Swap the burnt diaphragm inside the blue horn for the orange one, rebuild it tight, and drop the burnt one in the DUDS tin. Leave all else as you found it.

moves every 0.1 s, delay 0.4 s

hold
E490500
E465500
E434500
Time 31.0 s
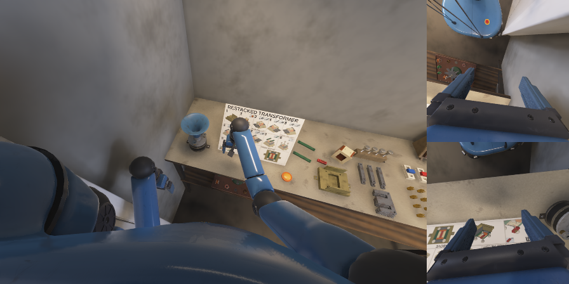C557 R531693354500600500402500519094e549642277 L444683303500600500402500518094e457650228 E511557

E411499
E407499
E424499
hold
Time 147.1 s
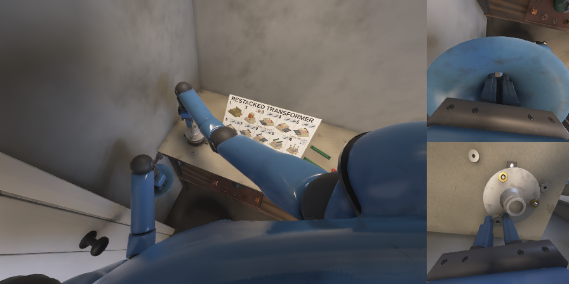C557 R471677392500600500501500400023e512614324 L441690309500600500592500460013e448654233 E483557

R500500500500440500510
R500500500500440500506
R500500499500445500500
R500500499500466500500
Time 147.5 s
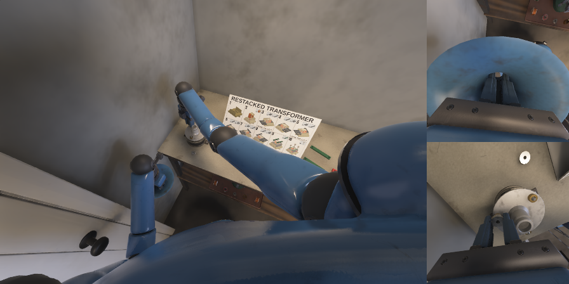C557 R471677392500600500579500439023e512614324 L441690309500600500592500460013e448654233 E483557

R500499500500492500500
R500499501500522500500
R500499501500547500500
R500500500500557500500
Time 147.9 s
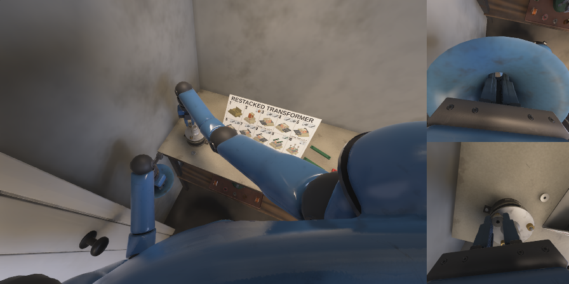C557 R471677392500600500598500521029e512614324 L441690309500600500592500460013e448654233 E483557

R500500500500559500500
R500500500500559500500
R500499500500559500500
R500499499500559500500
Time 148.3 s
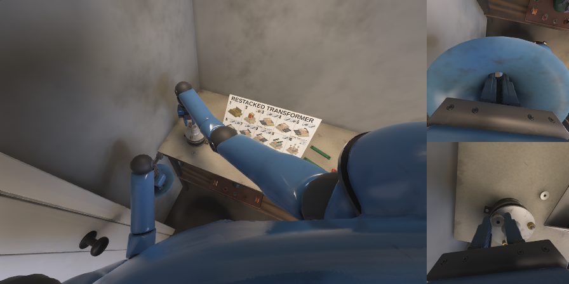C557 R471677392500600500600500496029e512614324 L441690309500600500592500460013e448654233 E483557

R500500499500560500500
R500500500500559500500
R500499500500559500500
R500499500500559500500
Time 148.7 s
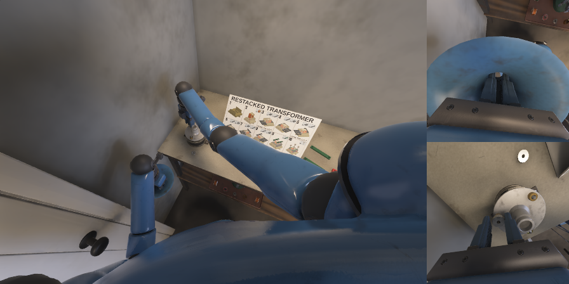C557 R471677392500600500560500420029e512614324 L441690309500600500592500460013e448654233 E483557

R500500499500559500500
R500500500500559500500
R500500500500559500500
R500499500500559500500
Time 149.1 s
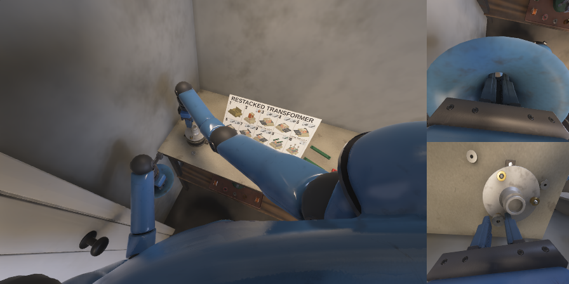C557 R471677392500600500475500403029e512614324 L441690309500600500592500460013e448654233 E483557

R500499499500559500500
R500499499500559501500
R501500500500560501500
R501500500500560500500
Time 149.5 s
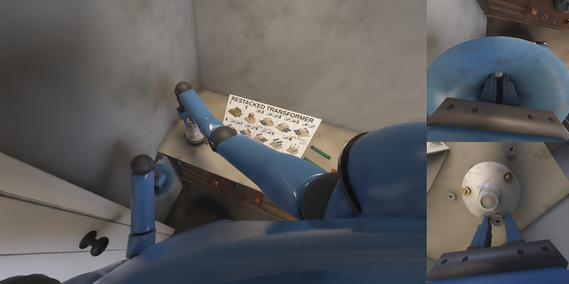C557 R471677392500600500409500459029e512614324 L441690309500600500592500460013e448654233 E483557

R500500500500559500500
R500500500500559500500
R500499500500559500500
R500499500500559500500
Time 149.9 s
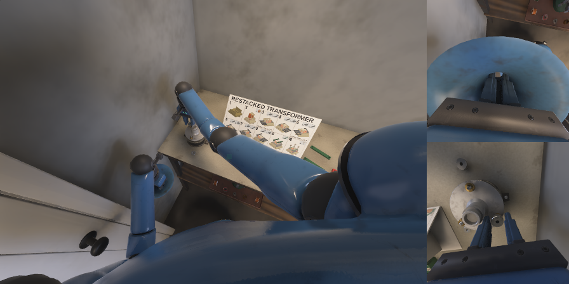C557 R471677392500600500411500546029e512614324 L441690309500600500592500460013e448654233 E483557

R500499499500559500500
R500500499500559500500
R500500500500555500471
R500500500500536500500
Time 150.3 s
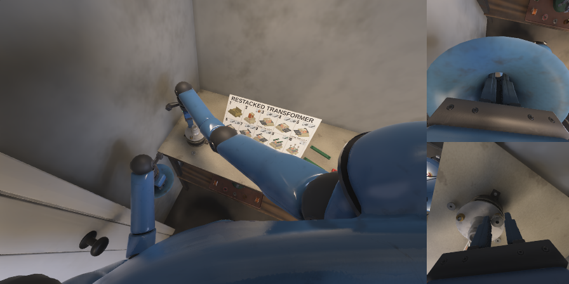C557 R471677392500600500480500598029e512614324 L441690309500600500592500460013e448654233 E483557

R501499499500515500500
R501500499500504500500
hold
hold
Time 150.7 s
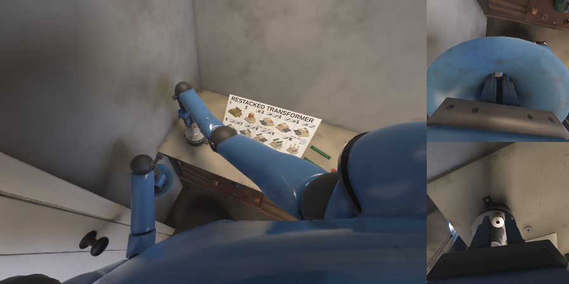C557 R471677392500600500562500579029e512614324 L441690309500600500592500460013e448654233 E483557

hold
hold
R501499499500475500500
R501499499500450500500
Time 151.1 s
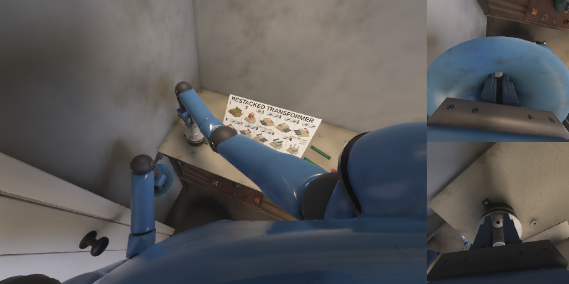C557 R471677392500600500572500569024e512614324 L441690309500600500592500460013e448654233 E483557

R501499499500441500500
R501499499500440500500
R501499499500440500500
R501499500500440500500
R501499500500440500500
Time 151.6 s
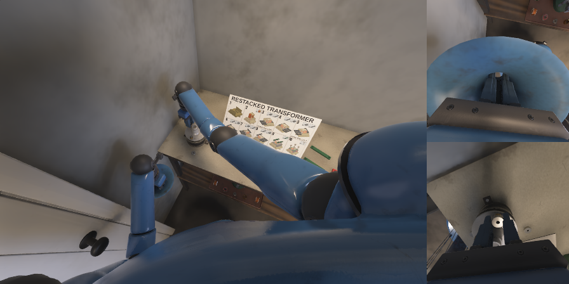C557 R471677392500600500543500590024e512614324 L441690309500600500592500460013e448654233 E483557

R501499500500440500500
R501499500500440500500
R501499501500440500500
R501499501500440500500
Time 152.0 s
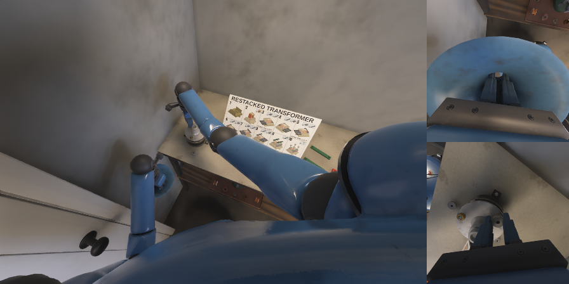C557 R471677392500600500456500590024e512614324 L441690309500600500592500460013e448654233 E483557

R500499501500440501500
R500499501500441500500
R500499501500441500500
R500499501500440501500
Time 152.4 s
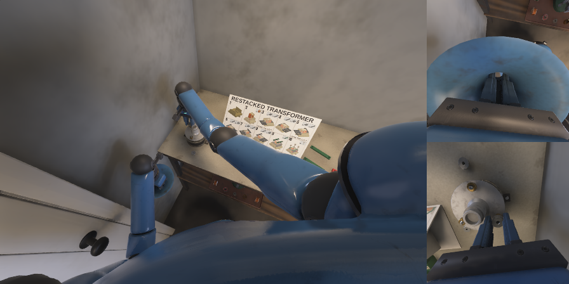C557 R471677392500600500402500521024e512614324 L441690309500600500592500460013e448654233 E483557

R500499501500440501500
R499499500500440500500
R499499500500441500500
R499499500500441501500
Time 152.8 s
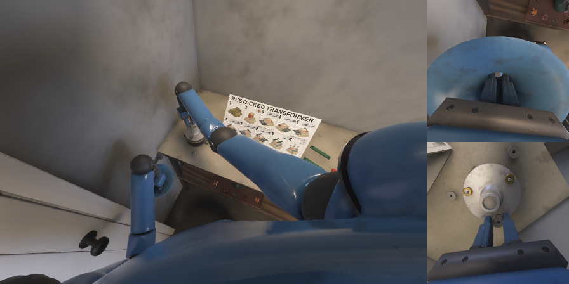C557 R471677392500600500422500437024e512614324 L441689309500600500592500460013e448654233 E483557

R499499500500440500500
R499499499500440500500
R499499499500441500500
R499499499500441500500
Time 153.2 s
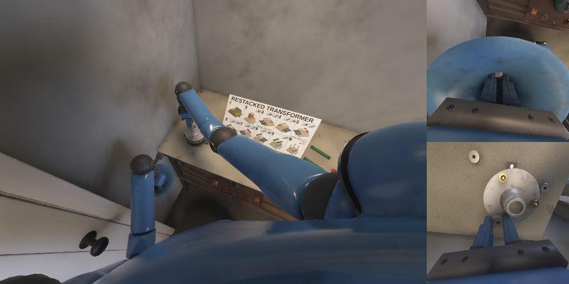C557 R471677392500600500512500401024e512615323 L441690309500600500592500460013e448654233 E483557

R499499499500440500510
R500499499500440500505
R500499498500445500500
R500499498500466500500
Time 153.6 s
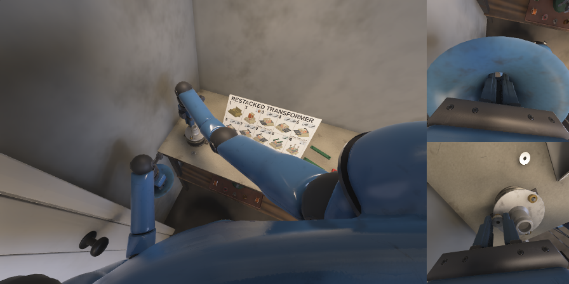C557 R471677392500600500579500439024e512615323 L441690309500600500592500460013e448653233 E483557

R500500499500491500500
R500500501500522500500
R500500501500547500500
R500500501500558500500
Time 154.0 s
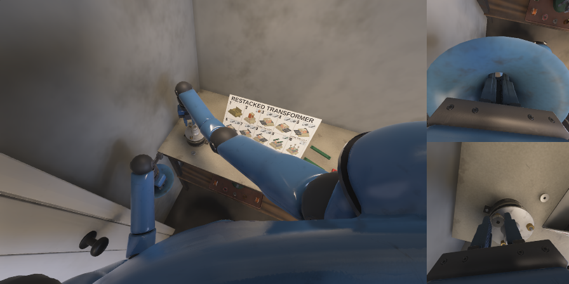C557 R471677392500600500598500521034e512615323 L441690309500600500592500460013e448654233 E483557

R500500500500559500500
R500499500500559500500
R500499499500559500500
R500499499500559500500
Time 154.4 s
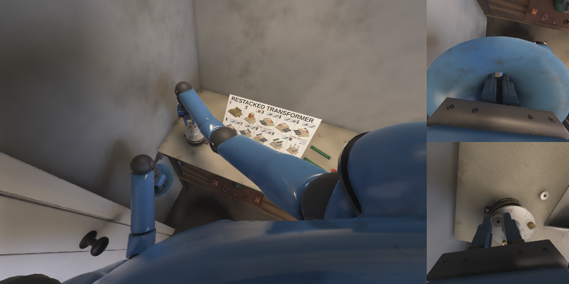C557 R471677392500600500599500485029e512614324 L441690309500600500592500460013e448654233 E483557

R500500500500559500500
R500500500500559500500
R500499500500559501500
R500499500500560501500
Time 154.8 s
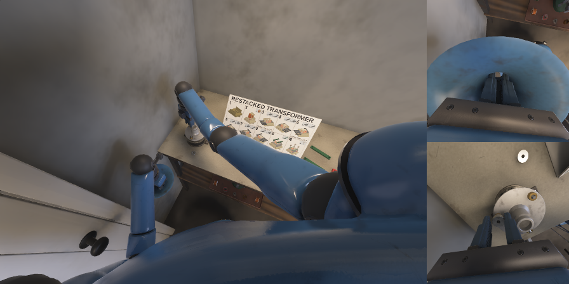C557 R471677392500600500560500420029e512614324 L441690309500600500592500460013e448654233 E483557

R501500499500560500500
R500500499500559500500
R500500500500559500500
R500499500500559500500
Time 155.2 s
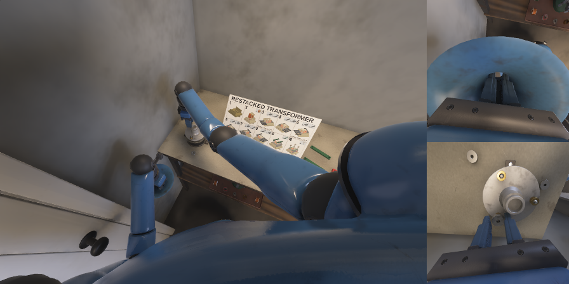C557 R471677392500600500475500403029e512614324 L441690309500600500592500460013e448654233 E483557

R500499500500559500500
R500500500500559501500
R500500500500559501500
R501500499500559500500
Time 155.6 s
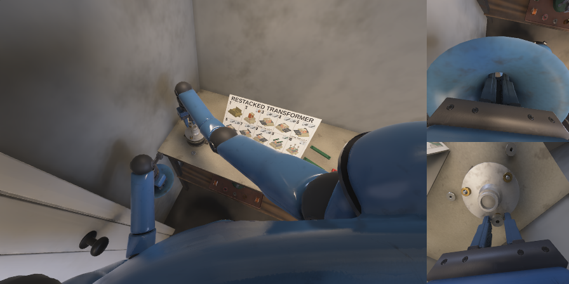C557 R471677392500600500409500459029e512614324 L441690309500600500592500460013e448654233 E483557

R500499500500559500500
R500499500500559500500
R500499500500559500500
R500500499500559500500
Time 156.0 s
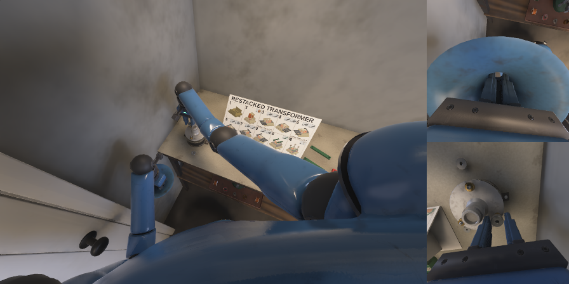C557 R471677392500600500411500545029e512614324 L441690309500600500592500460013e448654233 E483557

R500500499500559500500
R500500500500559500500
R500499500500555500471
R501499499500536500500
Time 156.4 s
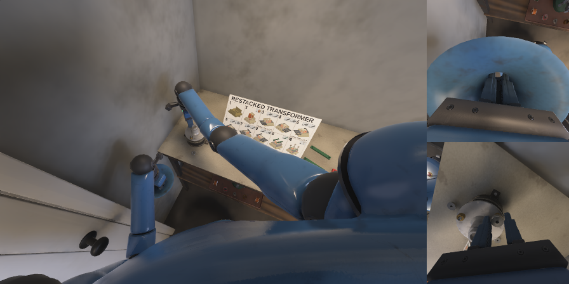C557 R471677392500600500480500598029e512614324 L441690309500600500592500460013e448654233 E483557

R501500499500515500500
R501500499501504500500
hold
R500500499500500500500
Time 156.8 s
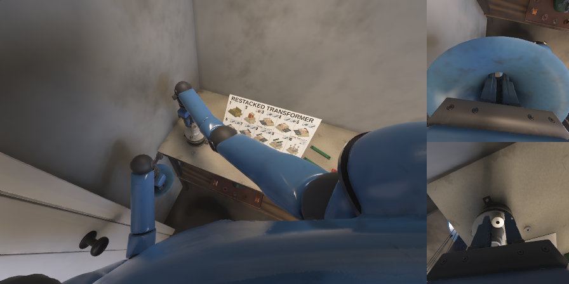C557 R471677392500600500562500579029e512614324 L441690309500600500592500460013e448654233 E483557

hold
hold
hold
R500500499500475500500
